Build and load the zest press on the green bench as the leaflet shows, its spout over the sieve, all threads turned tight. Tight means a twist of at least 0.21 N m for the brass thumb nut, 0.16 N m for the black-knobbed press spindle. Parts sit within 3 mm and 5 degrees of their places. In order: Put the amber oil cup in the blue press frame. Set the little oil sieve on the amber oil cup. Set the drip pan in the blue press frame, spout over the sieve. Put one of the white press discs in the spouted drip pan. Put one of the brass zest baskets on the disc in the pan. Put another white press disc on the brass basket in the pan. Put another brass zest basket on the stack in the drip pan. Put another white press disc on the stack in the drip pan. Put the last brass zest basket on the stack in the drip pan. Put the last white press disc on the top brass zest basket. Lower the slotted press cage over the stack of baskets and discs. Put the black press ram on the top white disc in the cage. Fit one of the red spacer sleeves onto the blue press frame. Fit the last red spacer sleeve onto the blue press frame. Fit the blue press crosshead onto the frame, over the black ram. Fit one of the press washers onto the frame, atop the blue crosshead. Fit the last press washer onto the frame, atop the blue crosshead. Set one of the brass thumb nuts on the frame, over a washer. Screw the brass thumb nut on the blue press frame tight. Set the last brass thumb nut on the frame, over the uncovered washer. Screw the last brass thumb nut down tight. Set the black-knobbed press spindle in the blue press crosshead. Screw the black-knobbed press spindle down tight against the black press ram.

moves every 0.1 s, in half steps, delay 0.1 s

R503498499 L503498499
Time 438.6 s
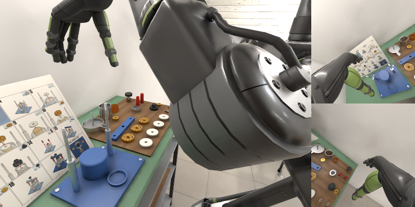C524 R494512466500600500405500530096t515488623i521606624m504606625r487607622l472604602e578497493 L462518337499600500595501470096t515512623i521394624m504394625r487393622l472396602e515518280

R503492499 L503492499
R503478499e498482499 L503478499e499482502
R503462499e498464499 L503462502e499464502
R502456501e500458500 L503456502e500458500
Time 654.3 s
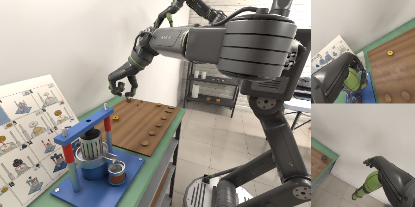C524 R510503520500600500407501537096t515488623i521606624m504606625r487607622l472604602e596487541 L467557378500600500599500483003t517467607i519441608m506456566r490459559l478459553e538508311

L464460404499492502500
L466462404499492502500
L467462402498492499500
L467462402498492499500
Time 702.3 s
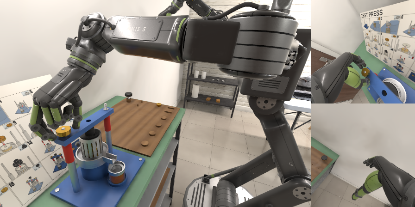C524 R510503520500600500407501537096t515488623i521606624m504606625r487607622l472604602e596487541 L448555325501600499566500575037t515479625i524427626m507427626r490460566l479461559e535507313

hold
hold
Lt500494500i500506500m500506500
hold
Lt500494500i500507500m500506500
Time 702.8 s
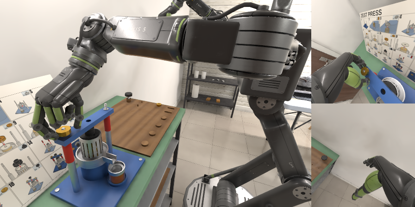C524 R510503520500600500407501537096t515488623i521606624m504606625r487607622l472604602e596487541 L448555326502600499566500575031t515476625i524430626m507430626r490460566l479461559e535507313

Lt500495499i500501499m500500499
Lt500495499
Lt500496500
Lt500496499i499506499m499505499
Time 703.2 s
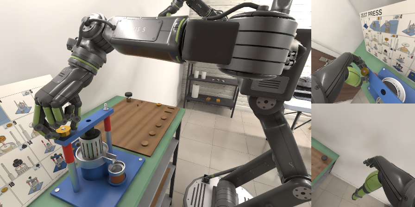C524 R509503520500600500407501537096t515488623i521606624m504606625r487607622l472604602e596487541 L448555326502600499566500575025t515471624i524430625m507430625r490460566l479461559e535507313

Lt501488496i499511498m499510497r500500497l500499498
Lt502480492i498516496m499514495l501500497
Lt503475490i498516495m499515494r500500497l501499497
Lt503472488i497517495m500515494r500500497l501499497
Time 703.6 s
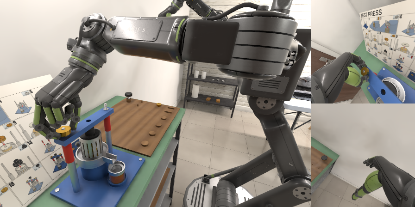C524 R509503520501600500407501537096t515488623i521606624m504606625r487607622l472604602e596487541 L448555326502600499566500575021t515469624i524433625m506433625r490460563l479461557e535507313

Lt503470487i497518494m500516493r500500497
L506496501500518500500r500500497l500500498
L504496500503550499500r500500497l500500498
L504496500503574499500l500500498
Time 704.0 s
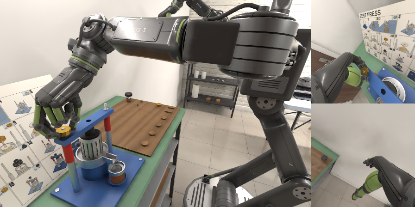C524 R509503520501600500407501537096t515488623i521606624m504606625r487607622l472604602e596487541 L448555326502600498570500572020t516468623i524433625m506433625r490460560l479460555e536508312

L504496500503582499500
L504496500503582499500r500499498l500499498
L503496502502582501500
L502496501502584501500
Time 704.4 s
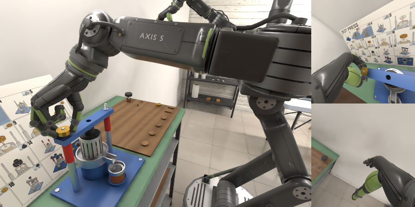C524 R510503520500600500407500537096t515488623i521606624m504606625r487607622l472604602e596487541 L448555325502600499599498515020t516468623i524433625m506433625r490460557l479459552e545512305

L502496501503582499500m499516494r499499499l500499499e497496505
L502496501503582499500
L502496501502582501500
L501496503502580501500t502470487r500498499
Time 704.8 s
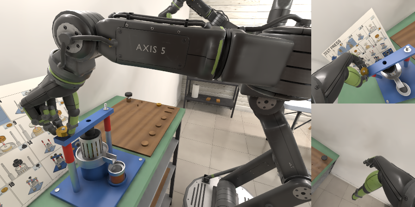C524 R510503520500600500407500537096t515488623i521606624m504606625r487607622l472604602e596487541 L448555325502600499589498455020t516469624i523434625m506434624r490459556l478458551e541511308

L501496503501580498500
L501496503500564500500
L502496504502534501500
hold
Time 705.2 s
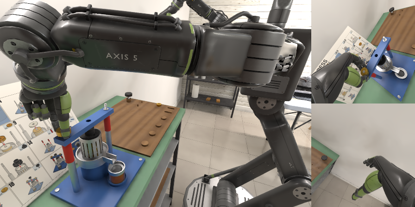C524 R509503520500600500407501537096t515488623i521606624m504606625r487607622l472604602e596487541 L447555325501600499557498418020t515470624i523435625m505434624r490457556l478458551e531511317

hold
Lt501474490i499513496m500511496
Lt500490497i500505499m500504499
Lt500501500i500499500m500499500
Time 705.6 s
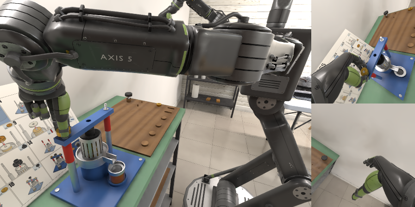C524 R510503520500600500407500537096t515488623i521606624m504606625r487607622l472604602e596487541 L447555325501600499555499417020t515470624i524435625m505434625r490457556l478458551e530511317

Lt500503500i499497500m500497500
Lt500504500i499495500m500495500
L503496502t500509500i500491500m500491500r500501502l500501501
Lt500510500i500494500m501495500r500502506l501502505
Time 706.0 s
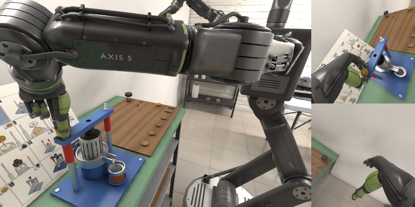C524 R510503520500600500407501537096t515488623i521606624m504606625r487607622l472604602e596487541 L447555325502600499555499417027t515474624i523432625m505431625r490457556l478458551e530511317

Lt500506500r500501505l500502504
L504496500500496500500t500501500r500503505l501501506
L504496500497470501500r500502504e526496471
L504498500497440501500l501501504
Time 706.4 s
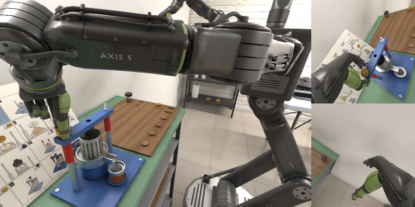C524 R509503520501600500407501537096t515488623i521606624m504606625r487607622l472604602e596487541 L447555325502600499559498419041t515482624i523426625m506426625r490460562l478460557e533510314

L507498500499426502500r500500502l500500502
L506496501499422502500l500500501
L505496503499418502500r500499501
L504496505499418502500r500499501
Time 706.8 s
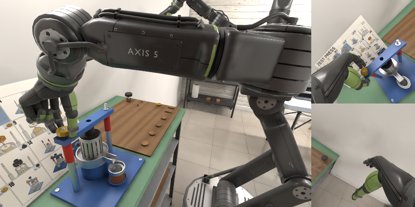C524 R510503520500600500407500537096t515488623i521606624m504606625r487607622l472604602e596487541 L448555325502600498589497455040t515481624i523426625m506426625r490461565l479461559e542511307

L502498504499418502500
L502496504499418502500e493486508
L503496502499418502500
L502494501496418502500
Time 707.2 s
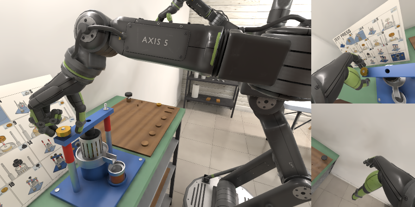C524 R509503520501600500407501537096t515488623i521606624m504606625r487607622l472604602e596487541 L448555325502600499599498514040t515481624i523426625m506426625r490460566l479461559e544511305

L503498502497418501500
L502498504497420501500
L502498504500446500500
L503498502500478500500
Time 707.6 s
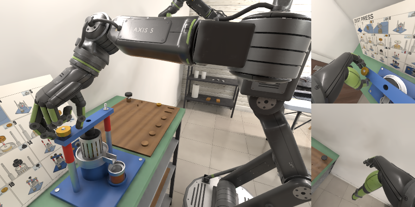C524 R510503520500600500407500537096t515488623i521606624m504606625r487607622l472604602e596487541 L448555326501600499573500568040t515481624i523426625m506426625r490460566l479461559e537507311

hold
hold
Lt500497500i500503500m500503500
Lt500495500i500504500m500504500
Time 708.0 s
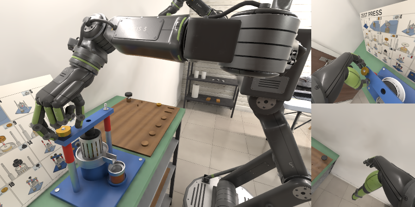C524 R510503520500600500407500537096t515488623i521606624m504606625r487607622l472604602e596487541 L448555325501600499566500575040t515481624i523426625m506426625r490460566l479461559e535507313

Li501504500m500504500
Lt500496500i501504500m500504500
Lt500497500i500499500m500504500
Lt500496500m500504500
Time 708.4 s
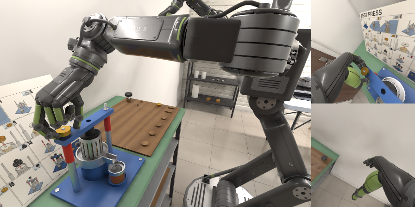C524 R509503520500600500407501537096t515488623i521606624m504606625r487607622l472604602e596487541 L448555326501600499566500575031t515476624i524429625m506430625r490460566l479461559e535507313

Lt500496500m500499500
Lt500496500
Lt500496500
Lt500496500
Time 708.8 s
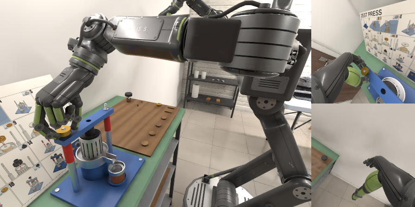C524 R510503520500600500407500537096t515488623i521606624m504606625r487607622l472604602e596487541 L448555326501600499566500575026t515470624i523428625m506430625r490460566l479461559e535507313

hold
Lt500497500
Lt500494498i500503499m500503499
Lt501487496i499507499m500507498r500500497l500500497
Lt501486495i499508499m500508498l501500497
L502496501t502484494i499508498m500508497r500500497
L502496501500502500500t502480493i499510498m499509497r500500497l501499498
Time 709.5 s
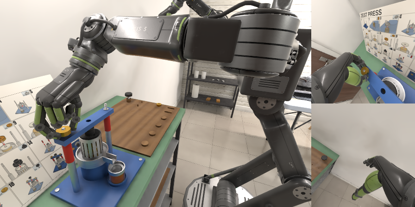C524 R510503520500600500407501537096t515488623i521606624m504606625r487607622l472604602e596487541 L448555326501600499566500575021t515467624i523430625m506432625r490460563l479461557e535507313

L502496501500528500500t502478491i499510497m499510496l501500498
L502496501501560498500t502477491i499511497m500511496r500500497l500500498
L503496499503576499500t503473489i499513497m500512496r500500497l500500498
L503496499503580499500l500500498
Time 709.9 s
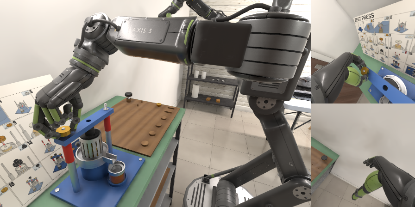C524 R510503520500600500407501536096t515488623i521606624m504606625r487607622l472604602e596487541 L448555325502600499581499559020t515467624i523430625m506433624r490460560l479460555e539509310

L502496501502582501500i499513497r500499498l500499498
L501496503502584501500t504471487i498514496m500513495
L501496503503582499500t505468485i498515495m500514494r500499498l500499499
L501496503501580498500r499499499l500499499
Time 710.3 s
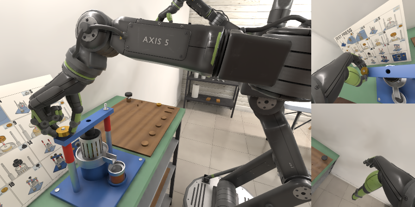C524 R510503520500600500407500536096t515488623i521606624m504606625r487607622l472604602e596487541 L448555325502600499600498502020t514467624i524431625m506433624r490459558l479459552e545512305

L500494504500554500500i499515496e487492511
L501494505501522503500r499499499
hold
hold
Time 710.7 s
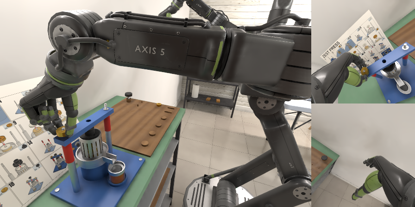C524 R509503520500600500407500536096t515488623i521606624m504606625r487607622l472604602e596487541 L448555324501600499593498464020t514468624i524432625m506434624r490458557l478458551e544512306

L501496505501534498500
L501496505501568498500
L501496505501578498500
L500496507501574498500
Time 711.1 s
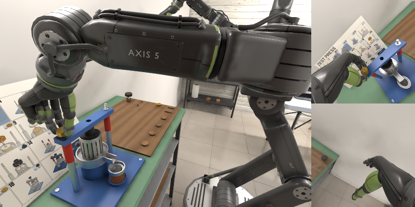C524 R510503520500600500407500537096t515488623i521606624m504606625r487607622l472604602e596487541 L448555324501600499577498436019t514467624i524431625m506434624r490458556l478458551e537511311

L502496508500550500500
hold
Lt506467485m499512496r500499500
hold
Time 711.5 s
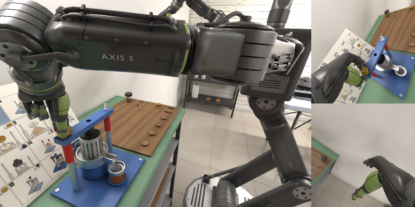C524 R509503520501600500407501536096t515488623i521606624m504606625r487607622l472604602e596487541 L447555324501600499556499417019t514468624i524432625m506434624r490458556l478458551e531510316

Lt505473489i498511497m500510497
Lt502489497i499504499m500504499
Lt500501500i500499500m501499500r500501500
Lt500503500i500497500m500497500
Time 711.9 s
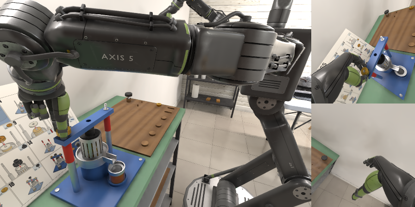C524 R510503520500600500407500537096t515488623i521606624m504606625r487607622l472604602e596487541 L447555324501600499556499417022t514470624i524432625m506434625r490458556l478458551e531510317

Lt500503499i500495500m500495499
Lt501510499i500493500m500490500r500500503l500501503
Lt501510499i500497500m500495500r500501504
Lt501509500m500497501l501503504
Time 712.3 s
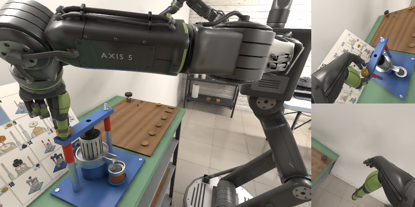C524 R510503520500600500407501537096t515488623i521606624m504606625r487607622l472604602e596487541 L447555325501600499556499417036t514477624i524426625m506427624r490459558l478459553e531510317

L504496500500498500500t501502501r500501506l501501504
L505496499498472499500t500499501l501501504e523494477
L505496499498440499500r500500504
L507498500499424502500r500500502l500500502
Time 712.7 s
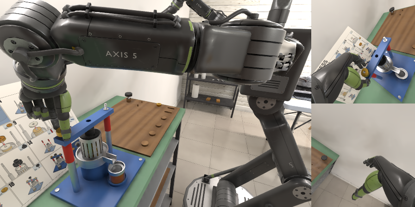C524 R509503520501600500407501537096t515488623i521606624m504606625r487607622l472604602e596487541 L447555325502600498567497426041t515482625i524426625m506426625r490460564l479461558e533510315

L505496503498420503500t500499500
L504496505499418502500l500500501
L504496505499418502500
L502498504499418502500
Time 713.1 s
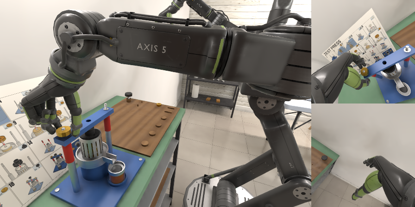C524 R510503520500600500407500537096t515488623i521606624m504606625r487607622l472604602e596487541 L448555325502600499597498477040t515481625i524426625m506426625r490460566l479461559e544512306

L502498504499418502500
L503496502499420502500e479482516
L503496502499420502500
L503494502497418501500
